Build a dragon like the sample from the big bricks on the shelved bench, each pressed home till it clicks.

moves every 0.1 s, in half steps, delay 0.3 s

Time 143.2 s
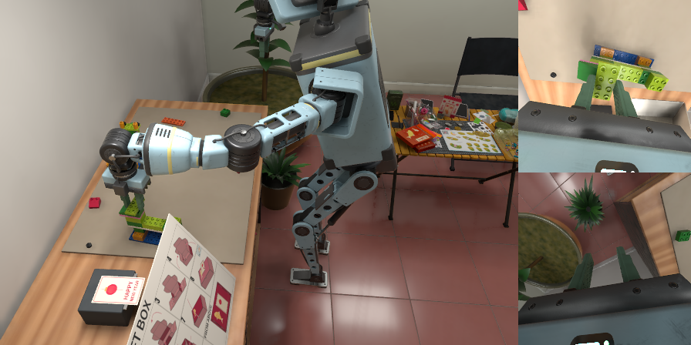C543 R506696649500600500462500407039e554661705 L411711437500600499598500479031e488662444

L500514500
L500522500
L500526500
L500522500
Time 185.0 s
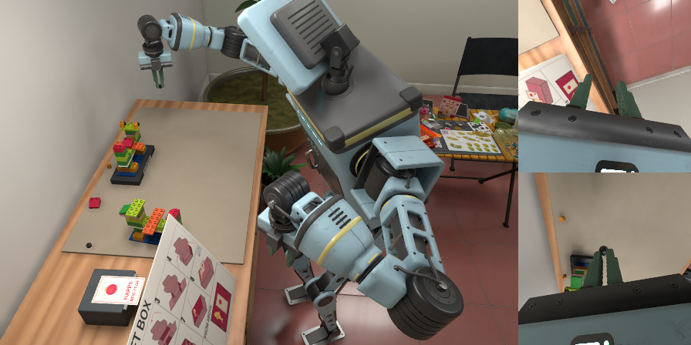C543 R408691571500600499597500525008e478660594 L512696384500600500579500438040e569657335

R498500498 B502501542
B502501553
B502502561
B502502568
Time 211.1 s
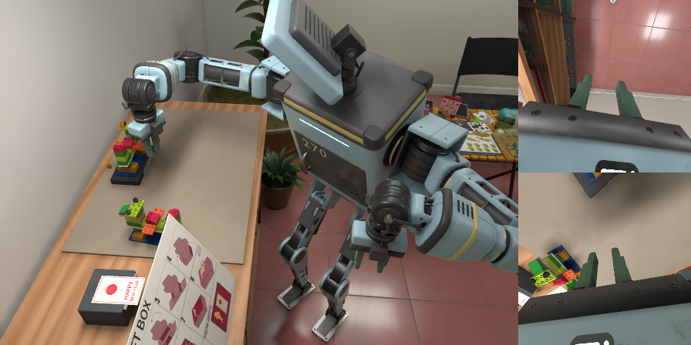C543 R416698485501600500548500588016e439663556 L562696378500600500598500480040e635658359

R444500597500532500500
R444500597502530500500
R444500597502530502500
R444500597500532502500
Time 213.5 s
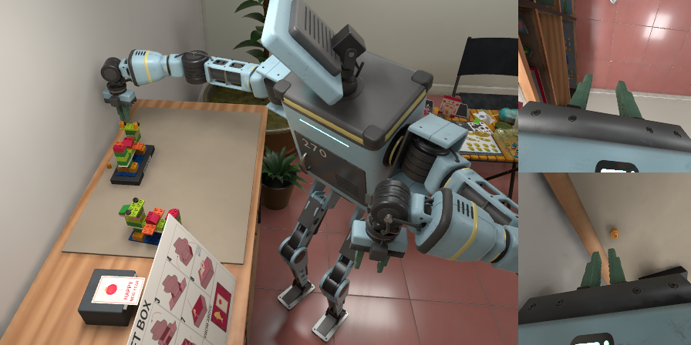C543 R367730572500600499597500475013e444670568 L562696378500600500598500480040e635658359

R504474503
R519484507
R535504511
R533516510
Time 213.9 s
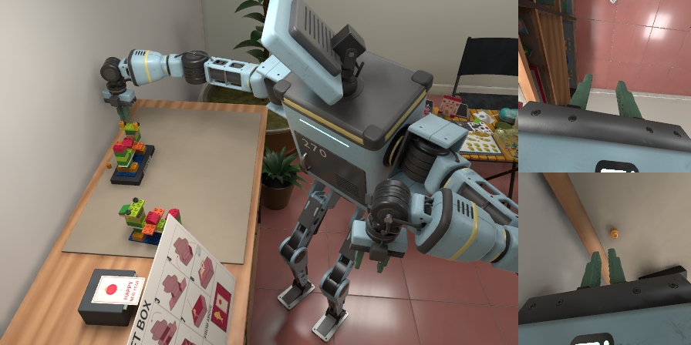C543 R367728572500600499597500475013e444669568 L562696378500600500598500480040e635658359

R519518507
R508514501
hold
hold
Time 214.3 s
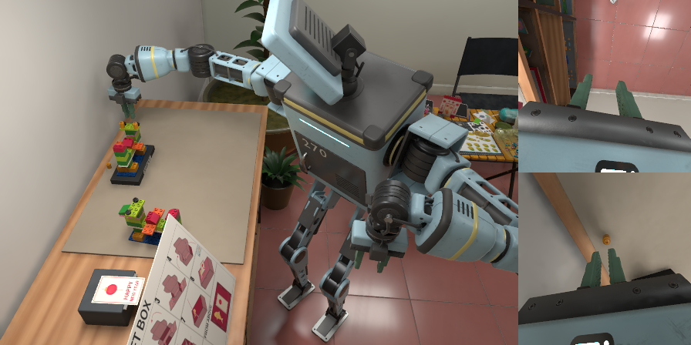C543 R373728574500600500597500475013e449668576 L562696378500600500598500480040e635658359

hold
R500506500
R500516500
R500522500
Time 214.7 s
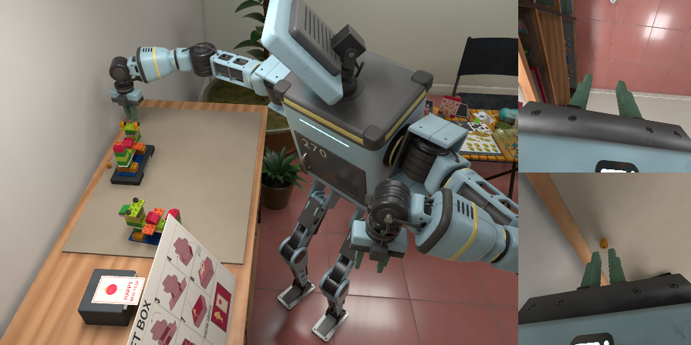C543 R374730574500600499597500475013e450668577 L562696378500600500598500480040e635658359

R500522502
R500518500
R500516500
R500512500
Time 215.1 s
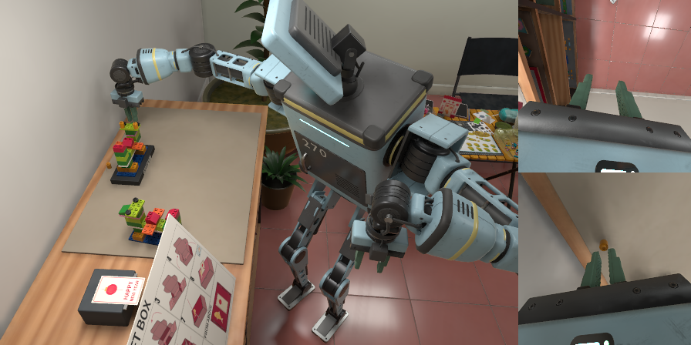C543 R374734574500600499597500475013e450669576 L562696378500600500598500480040e635658359

R500508500
R500504498
hold
R500502500500500500497
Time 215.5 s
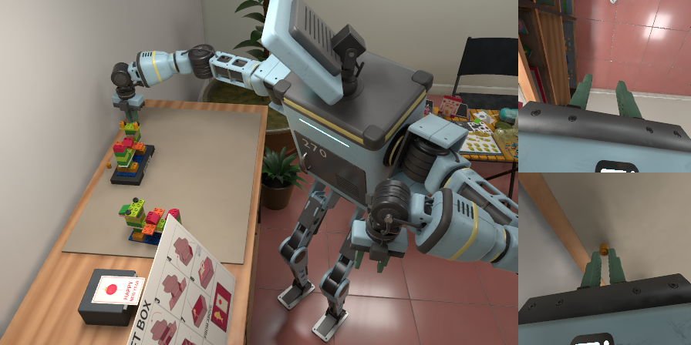C543 R374736574500600499597500475013e450669576 L562696378500600500598500480040e635658359

hold
R500502500500500500497
hold
hold
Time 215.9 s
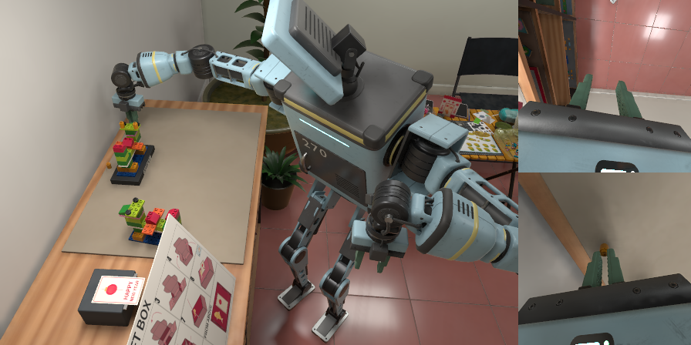C543 R374737574500600499597500475010e450669576 L562696378500600500598500480040e635658359

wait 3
R498478500
R498452500500502500500
R500422500500514500500
R500402500500528500500
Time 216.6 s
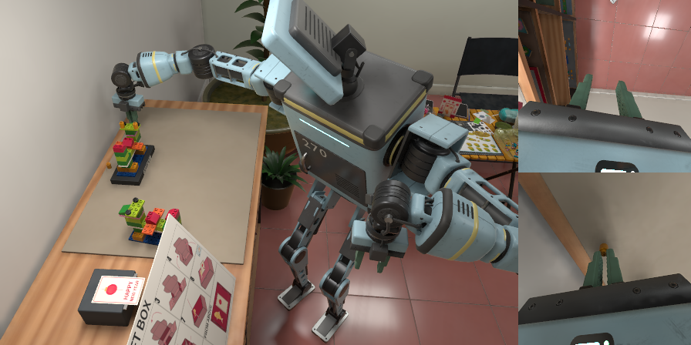C543 R374736574500600500597500475008e450669576 L562696378500600500598500480040e635658359

R500390500500534500500
R501390494500534500500
R505396480500534500500
R511406461500536500500
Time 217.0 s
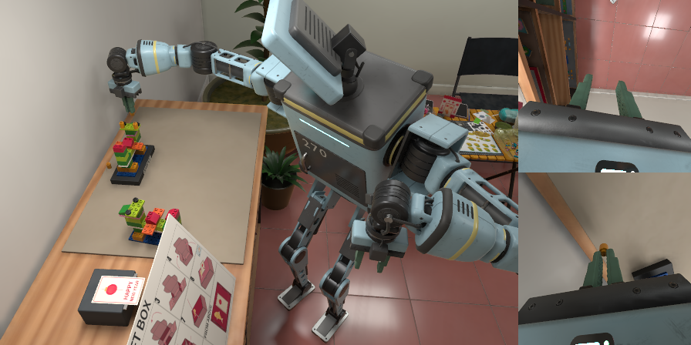C543 R374715574499600499591500459008e451665578 L562696378500600500598500480040e635658359

R519428436502536500500
R524450412502534500500
R527472401500534498500e496496497
R530486395498534498500e495496493
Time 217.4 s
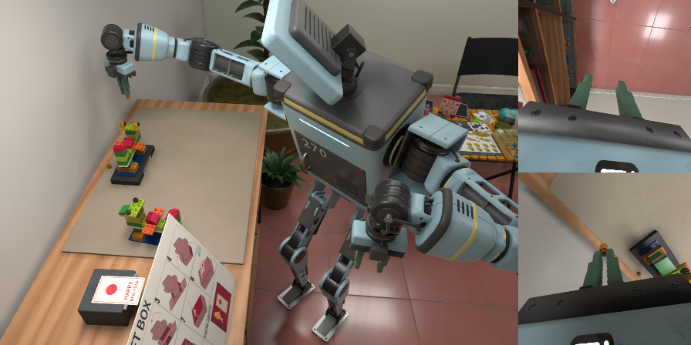C543 R375697568499600499579500439008e450663577 L562696378500600500598500480040e635658359

R531492393498534500500e491498489
R531496393500534500500
R530494395500534498500
R530494395498534498500
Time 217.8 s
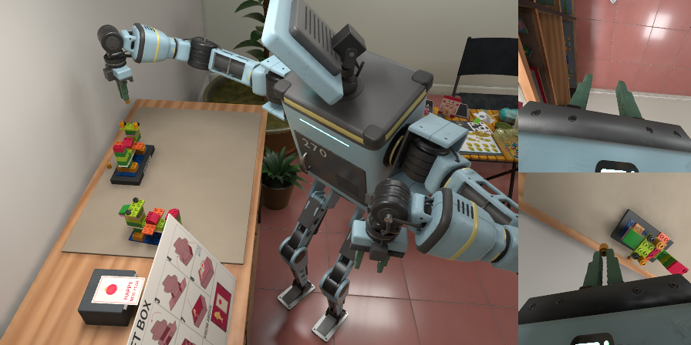C543 R382691544499600500559501419008e449662575 L562696378500600500598500480040e635658359

R530494397498536500500
R532492395498536500500
R532492395500536500500
R530494395500534500500e475498444
